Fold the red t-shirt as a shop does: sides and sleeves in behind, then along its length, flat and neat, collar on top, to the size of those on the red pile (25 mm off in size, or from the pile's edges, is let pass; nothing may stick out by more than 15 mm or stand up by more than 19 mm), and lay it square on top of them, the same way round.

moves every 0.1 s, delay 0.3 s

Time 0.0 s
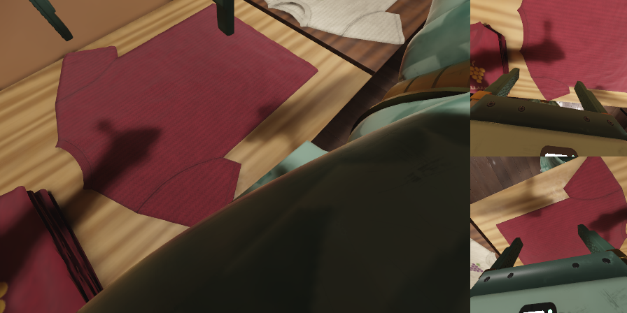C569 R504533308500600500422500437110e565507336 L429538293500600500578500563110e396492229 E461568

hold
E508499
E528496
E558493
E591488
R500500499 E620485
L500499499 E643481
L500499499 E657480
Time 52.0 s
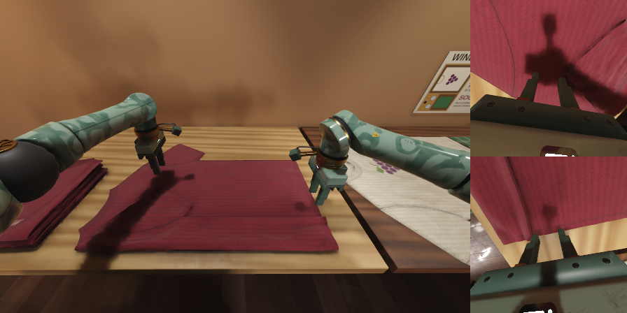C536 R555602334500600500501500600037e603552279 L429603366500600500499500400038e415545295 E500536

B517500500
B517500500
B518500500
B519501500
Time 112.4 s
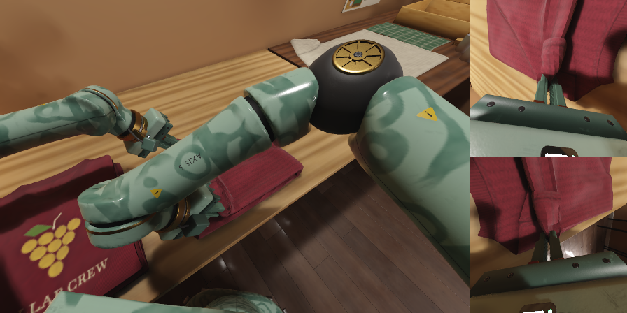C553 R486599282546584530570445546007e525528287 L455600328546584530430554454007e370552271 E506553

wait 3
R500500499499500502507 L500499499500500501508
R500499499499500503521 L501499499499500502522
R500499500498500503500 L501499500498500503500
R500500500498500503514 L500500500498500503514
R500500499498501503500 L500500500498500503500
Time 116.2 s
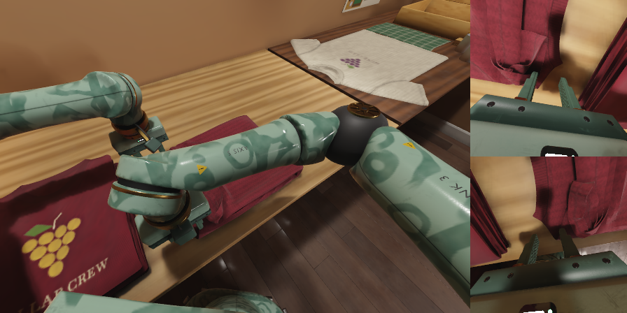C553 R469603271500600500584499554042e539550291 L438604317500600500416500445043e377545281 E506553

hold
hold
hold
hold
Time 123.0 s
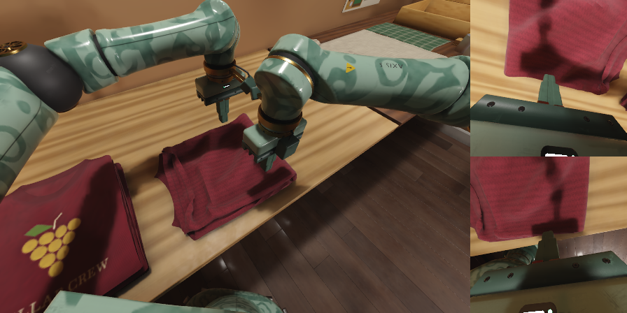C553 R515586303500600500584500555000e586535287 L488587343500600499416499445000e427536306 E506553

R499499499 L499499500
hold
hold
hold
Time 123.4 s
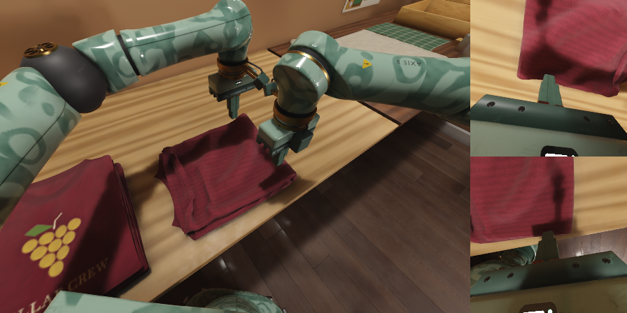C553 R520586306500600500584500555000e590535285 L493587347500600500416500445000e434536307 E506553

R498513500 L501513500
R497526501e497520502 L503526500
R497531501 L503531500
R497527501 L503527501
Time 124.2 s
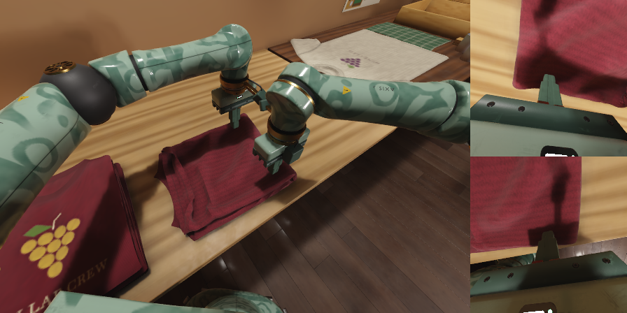C553 R519597307500600500584500554000e588542286 L494598347500600500416500445000e435543306 E506553

R503506502 L502506501
R505502502 L503501502
R507500504 L505499503
R509499506 L507499503
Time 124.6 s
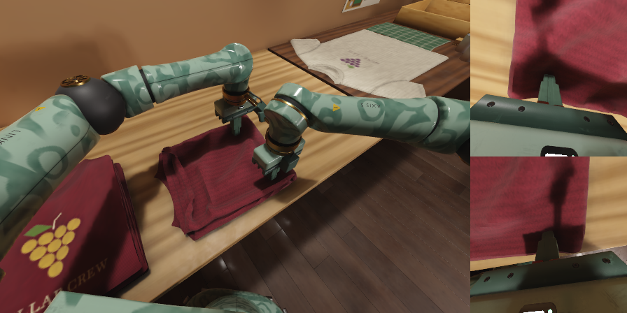C553 R519604307500600500584500554000e589546285 L495606347500600500416500445000e436548306 E506553

R512499507 L508500504
R514499508 L508499505
R515500509 L509499506
R515500510 L510499506
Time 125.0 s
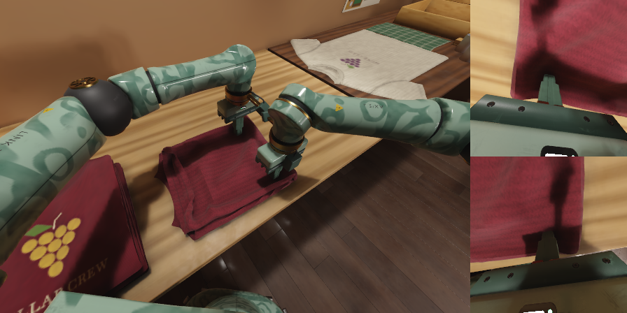C553 R522605309500600500584500555000e590546284 L497606349500600500416500445000e439548306 E506553

R510499506
R504499502 L503499501
hold
hold
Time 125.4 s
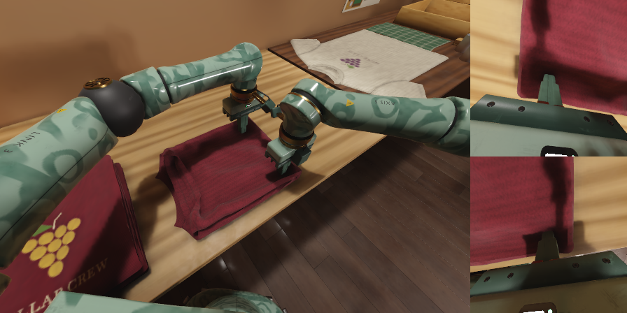C553 R528605313500600500584500554000e594545283 L501606351500600500416500445000e446548305 E506553

hold
hold
hold
hold
hold
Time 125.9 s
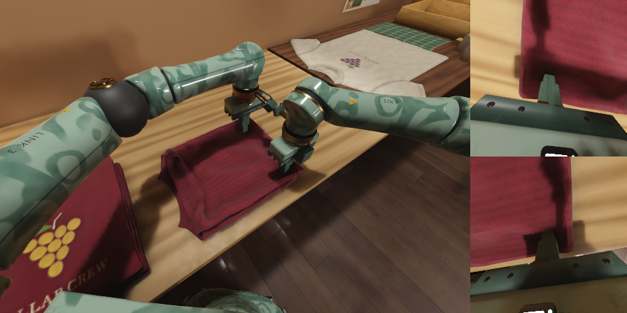C553 R529605313500600500584500554000e595545282 L502606352500600500416500445000e447548305 E506553

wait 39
R500488499 L499489499
R500477499 L498478498
R499475499 L497475498
R498482499 L495481496e491486502
R496490499 L488487491
R494494499 L478491484
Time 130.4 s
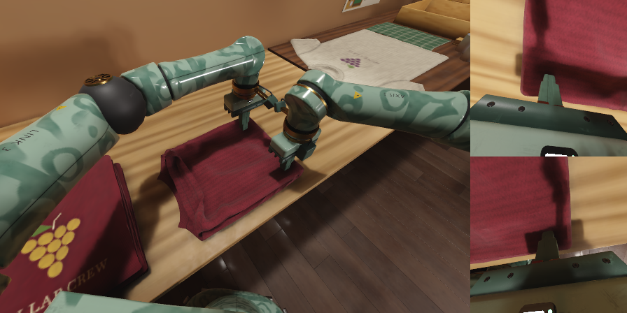C553 R529600313500600500584500554000e595542282 L501602351500600500416500445000e446545305 E506553

R491496499 L466493474
R490497500 L458494466
R488498501 L457496463
R487499502 L460497463
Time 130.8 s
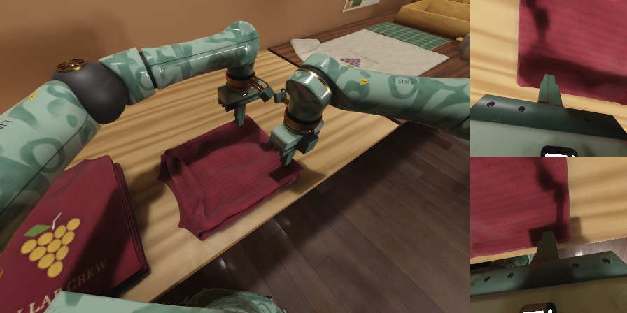C553 R527595313500600500584500555000e594539283 L496596348500600501416500445000e437541306 E506553

R485500505 L466499464
R483502510 L471501464
R480504514 L476502463
R478506518 L480503463
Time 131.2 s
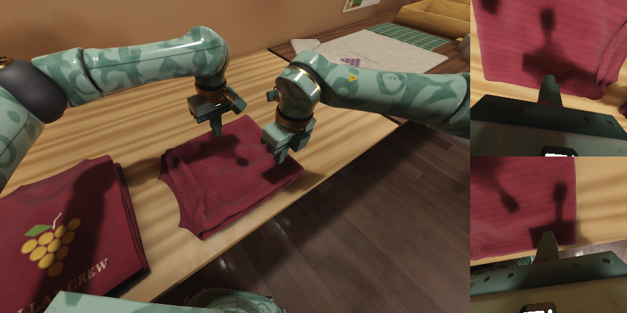C553 R523594314500600500584500555000e590539285 L480594334500600501416501445000e414539304 E506553

R480507518 L487504468
R483508516 L493504473
R488509513 L500504479
R491510510 L504505484
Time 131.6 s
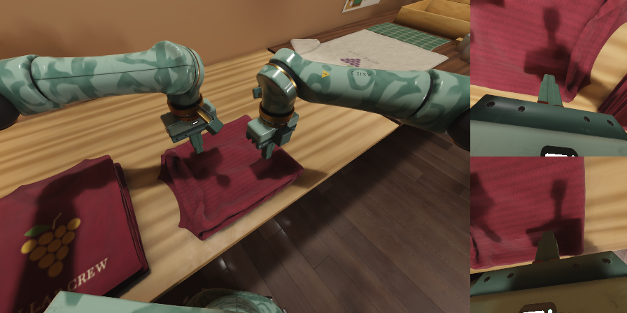C553 R515596319500600500584500554000e581540289 L469594319500600501416501445000e400539299 E506553

R494511507 L507506488
R495513506 L507507490
R496515505 L507508492
R497515503 L506508493
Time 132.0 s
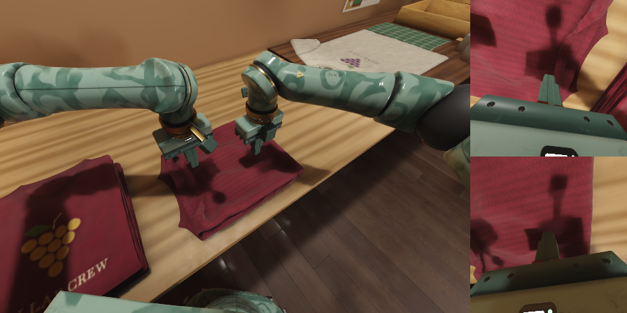C553 R509600325500600500584500555000e573542291 L468596310500600501416500445000e398539297 E506553

R499510501 L504505496
hold
hold
L500500500
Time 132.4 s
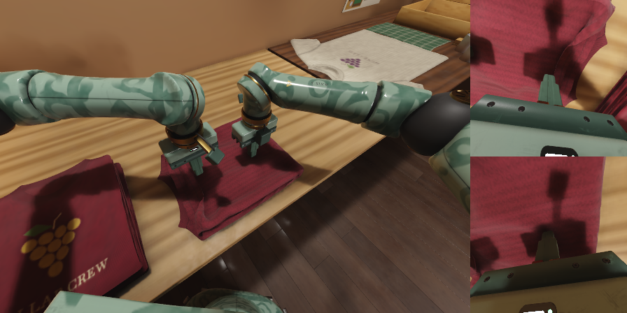C553 R507606327500600499584500554000e570546292 L471600307500600500416500445000e400541299 E506553

hold
L500501500
L499509501
L499516501
L498516501
L497512500
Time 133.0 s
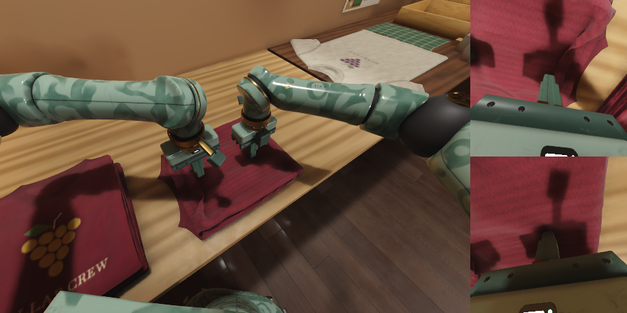C553 R507607328500600500584500554000e570546292 L472601306500600500416500445000e400542299 E506553

L494507497
L491503494
L488500492
L485500491
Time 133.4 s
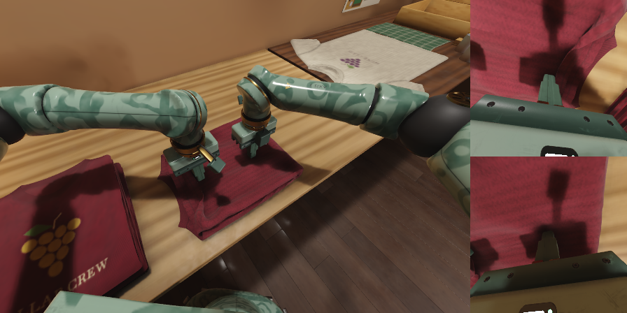C553 R507607328500600500584500554000e570546292 L471607307500600500416500445000e400546298 E506553

L484500490
L485500490
L485500490
L485500490
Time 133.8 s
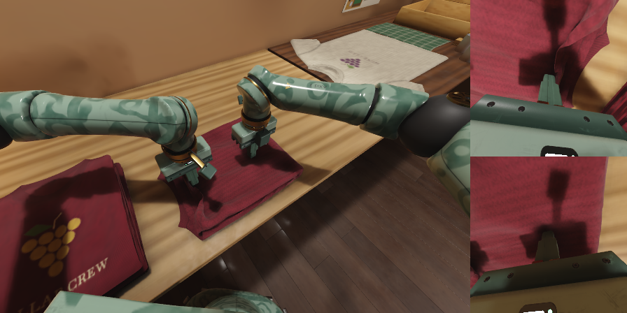C553 R507607328500600500584500554000e570546292 L466608304500600500416500445000e395546296 E506553

L486500490
L487498491
L487491492
L488484492
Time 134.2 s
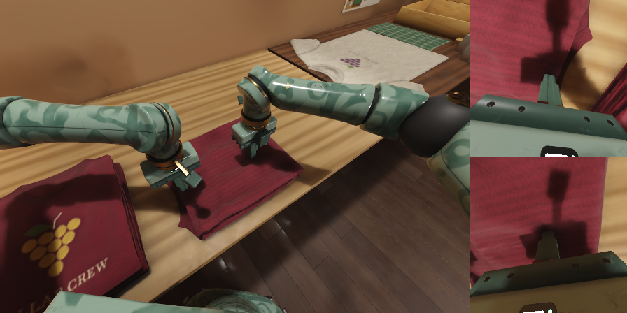C553 R507607328500600500584500554000e570546292 L460608300500600501416500445000e388546291 E506553

L493487495
L497495498
L500499500
hold
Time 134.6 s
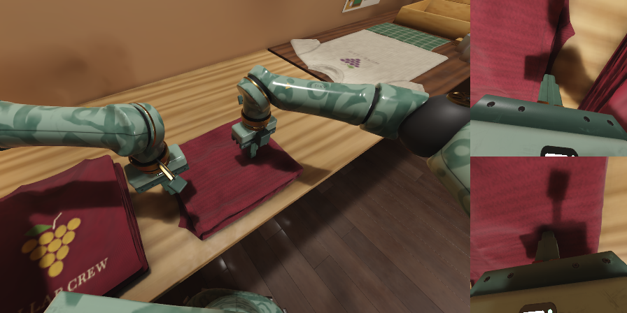C553 R507607328500600500584500554000e570546292 L454604296500600501416500445000e383544287 E506553

R500500500 L500498501500500500510
R500489499 L500490504
R501478498 L501482508500500500512
R502475497 L503481511
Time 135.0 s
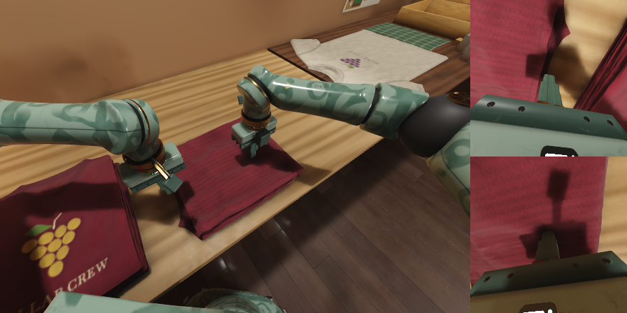C553 R507607328500600500584500554000e570546292 L454603296500600500416500445000e382543287 E506553

R504479495500500500523 L504485514500500500517
R504486490 L504491519
R505490484500500500540 L503496524500500500516
R506494476500500500524 L504497528
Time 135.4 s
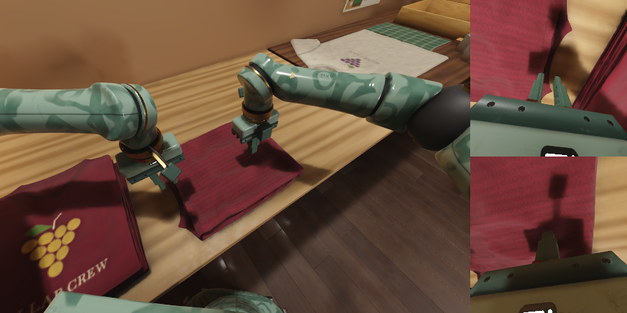C553 R508600327500600500584500554000e572542292 L454597299500600500416500445020e383539288 E506553

R506495472500500500530e516503495 L505498531500500500517
R504496471 L507498532
R501498472499500500510 L511499531501500500510
R495499473 L517500530
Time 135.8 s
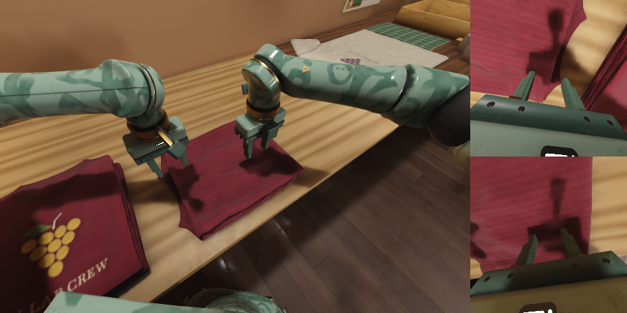C553 R510595320500600500584500555047e576539291 L456595308500600500416500445053e386538290 E506553

R488500474499500500510 L524502530501500500510
R481501474 L529503530
R478502474500500500510 L531504529501500500510
R480503478 L527505524
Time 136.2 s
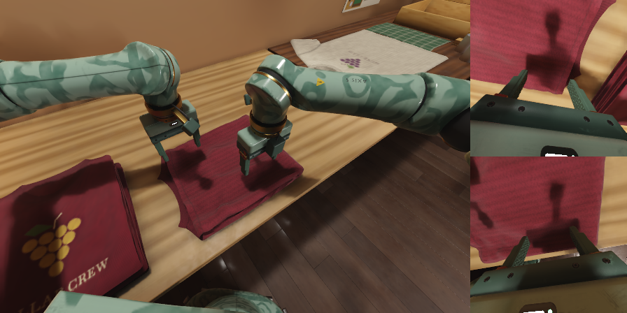C553 R510595309500600500584500555080e580541289 L460595322500600500416500445080e393539295 E506553

R485504484 L520506517
R492505491 L510507508
R497506496 L504509502
R499509499 L501510500
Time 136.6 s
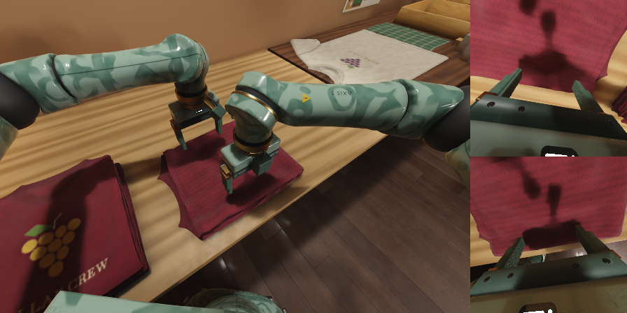C553 R502596299500600501584499554100e574542291 L472596333500600500416499446100e408540302 E506553

R500511500 L500511500
R500513500 L500513499
R500514499 L500514499
R500516499 L500515499
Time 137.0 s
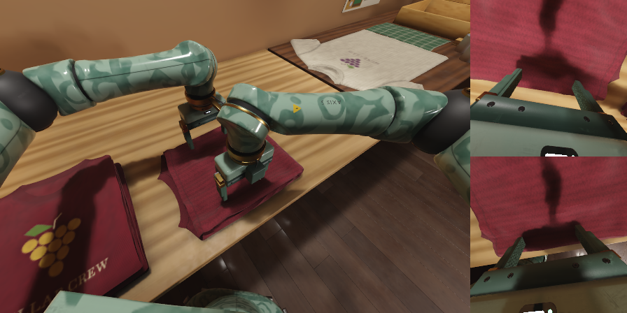C553 R500598297500600500584500555100e572544291 L475600336500600500416500446100e411543303 E506553

R500517499 L500515499
R500511499 L500510500
hold
hold
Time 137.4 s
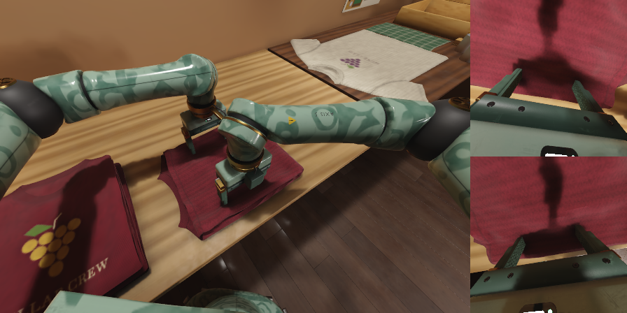C553 R500605297500600500584500555100e572548291 L475606336500600500416500445100e411547303 E506553

hold
hold
R502502501499497500500 L498502498499497500500
R504503502499495500500 L497502497499494500500
R505503503500494500500 L496502496500493500500
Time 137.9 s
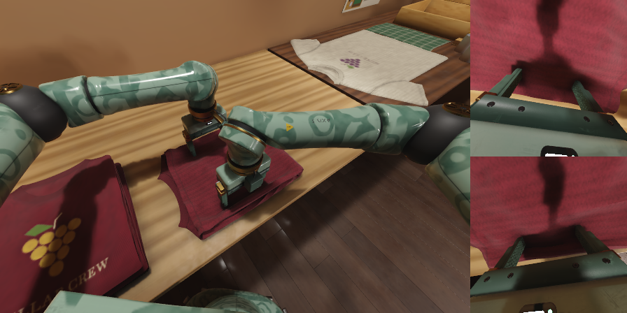C553 R500607297500600501584500555100e572549291 L475608336500600501416500446100e411548303 E506553

R505502503500493500500 L495502496500493500500
R505503503500493500500 L495502496500493500500
R505503503500494500500 L495502496499494500500
R504502502500496500500 L497502497499496500500
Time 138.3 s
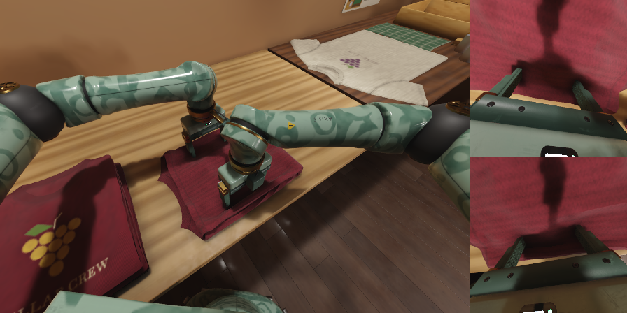C553 R501607298500600500581500559100e573549291 L474608335500600501420500441100e410548302 E506553

hold
R502503501
hold
hold
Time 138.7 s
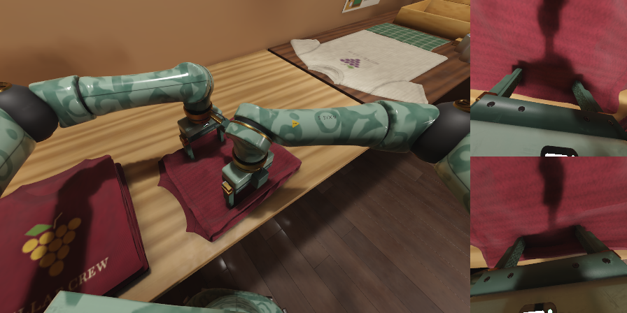C553 R502607299500600500576500565100e575548291 L472608334500600500424500435100e408547302 E506553

R504503503500495499500 L496503496500495500500
R507503505500490499500 L494502493500490500500
R509503506500488500500 L493502491500487500500
R509503506500487500500 L494502491499487500500
R509503507500487500500 L494502490499487500500
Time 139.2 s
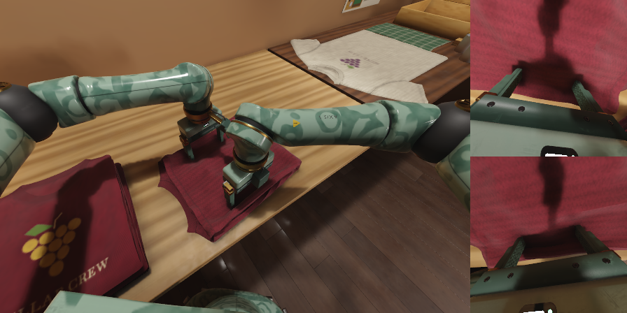C553 R503607299500600500574500568100e575548291 L472608333500600501426501433100e408547302 E506553

R508503507500488500500 L494503489499487500500
R508503506500488500500 L495503489500488500500
R508503506500487499500 L496502488500488500500
R508503506500487499500 L496502488499487500500
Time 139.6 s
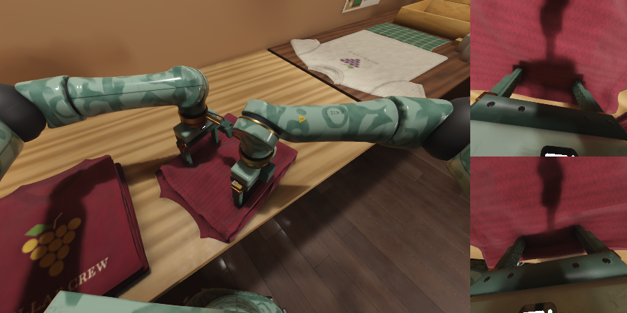C553 R506607302500600500561500580100e578546290 L470608330500600500439501421100e404546300 E506553

R508503507500487500500 L497503487499487500500
R508503507500487500500 L498503487499487500500
R507503506500488500500 L498502486500487500500
R507503506500488499500 L498502485500487500500
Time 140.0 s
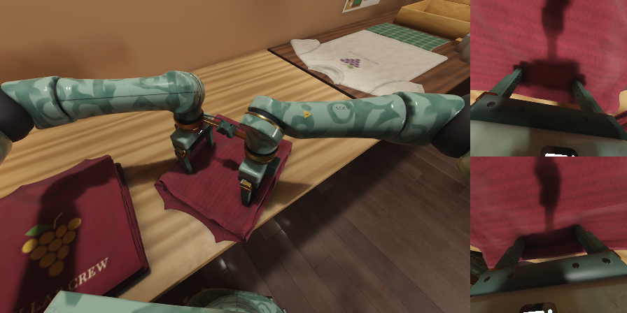C553 R509607304500600500546500589100e579544290 L468608326500600501454501411100e401545299 E506553

R507503506500487499500 L499503485499487500500
R506503506500487500500 L500503485499487500500
R506503506500488500500e503502499 L501502485499488500500
R506503506500487500500 L502502484499488500500
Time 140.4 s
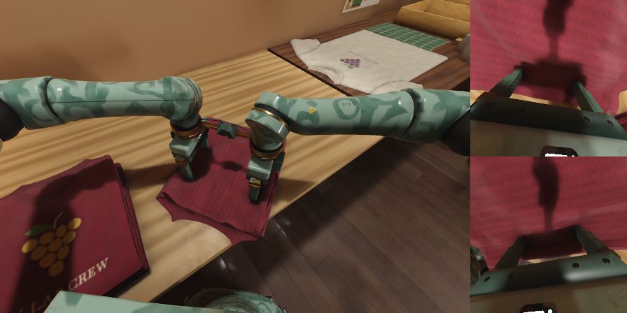C553 R511607306500600500530500595100e581542289 L467608320500600501471501404100e399543298 E506553

R505503505500487500500 L502503484499487500500
R505503505500487500500 L502503484500487500500
R505503505500488499500 L503502483500487500500
R505503505500488499500 L504502483499487500500
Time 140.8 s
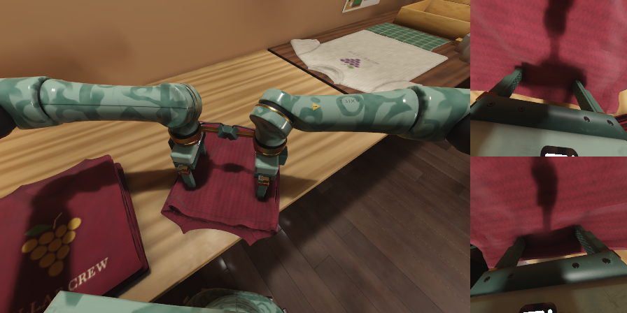C553 R513607308500600500512500599100e583541289 L468608314500600500487500401100e399542298 E506553

R504503505500487500500 L504503483499488500500
R504503504500487500500 L505503483499488500500
R504503503500487500500 L506503482499487500500
R503503503500487500500 L506503482499487500500
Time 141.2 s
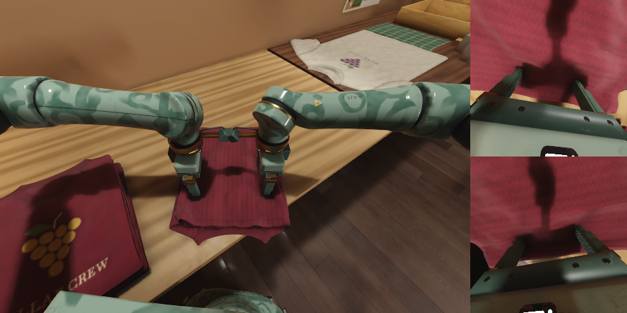C553 R515607310500600500495500600100e583539289 L469608308500600501506501400100e399540298 E506553

R503503503500487500500 L507502482500488500500
R503503503500487500500 L507503481500488500500
R502503502500488500500 L507503482499488500500
R502503501 L505502488499492500500
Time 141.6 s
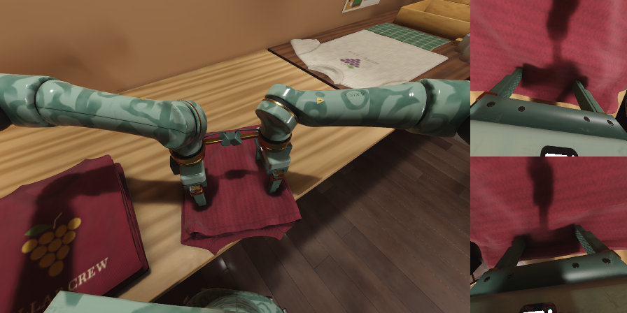C553 R516607312500600500477500597100e584538288 L471608302500600500523500403100e401539299 E506553

R501503501500497500500
hold
hold
hold
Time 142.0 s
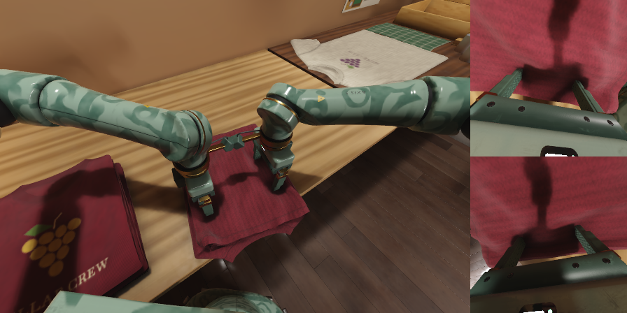C553 R517607312500600500463500593100e584537288 L474608296500600501537501407100e404538301 E506553

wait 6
R501503499500497500500 L502503494500497500500
R502503498500494500500 L505503489500494500500
R503503498500492500500 L507503486499492500500
R503503498500492499500 L507503486499492500500
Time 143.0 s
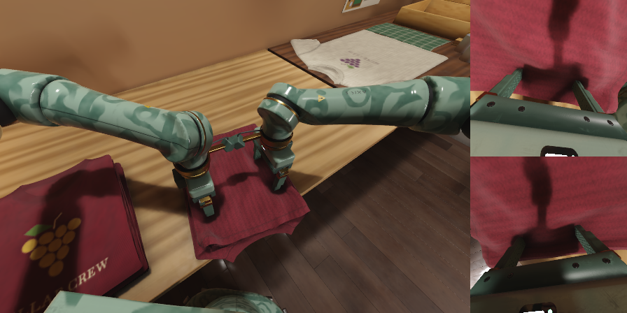C553 R517607312500600500462500593100e584537288 L474608295500600501538501407100e404538301 E506553

R503503498500492499500 L507503486499493500500
R502503497500492500500 L507503486500493500500
R502503497499492500500 L508503486500492500500
R503503497499493500500 L507503488499493500500
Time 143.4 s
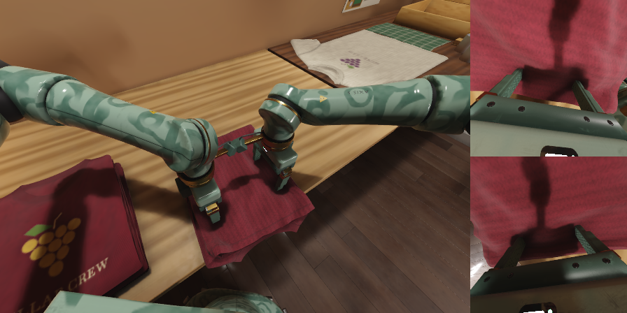C553 R517607312500600501453500588100e584536288 L477608290500600500547500412100e408537302 E506553

L504503492499496500500
R501503498500498500500
hold
hold
